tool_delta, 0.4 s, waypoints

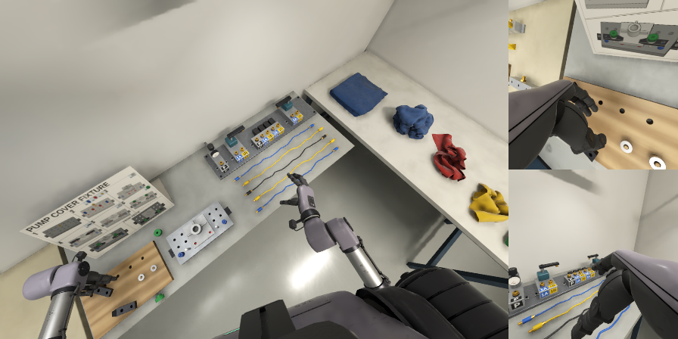R 133 675 176, -48 75 45, 32 -33 89, 96, tips 15 -12 123, 26 105 124, 5 106 125, -16 106 122, -40 102 103. L -595 815 -168, 58 79 -19, 82 -56 14, 42, tips 15 -18 124, 23 -75 125, 5 -76 125, -11 -40 66, -27 -38 60. Base. Camera 1765, 0 93 36, 100 0 0

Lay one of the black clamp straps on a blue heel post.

R500500500 L482476495509520454499t499500500i500500500m500500500r500500500l500500500 B500500500
